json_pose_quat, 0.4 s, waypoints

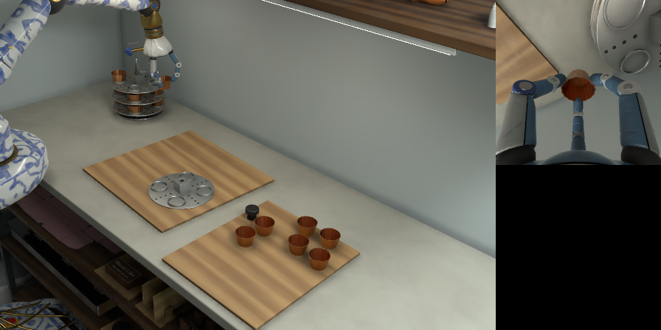R 680 36 164, 13 -9 -99, 89 45 7, 43, tips 0 -30 146, 25 14 146, -26 14 146. Base. Camera -447 -1431 917, 63 60 -50, 70 -71 4
{"arm": {"position": [0.680, 0.036, 0.164], "rotation": [0.079, 0.525, 0.848, -0.007], "gripper": 0.043, "thumb": [0.000, -0.030, 0.146], "index": [0.025, 0.014, 0.146], "middle": [-0.026, 0.014, 0.146]}, "base": [0.000, 0.000, 0.000]}

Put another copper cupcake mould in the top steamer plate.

{"arm": {"position": [0.717, 0.125, 0.171], "rotation": [0.079, 0.524, 0.848, -0.004], "gripper": 0.028, "thumb": [0.000, -0.020, 0.143], "index": [0.014, 0.008, 0.142], "middle": [-0.016, 0.007, 0.142]}}
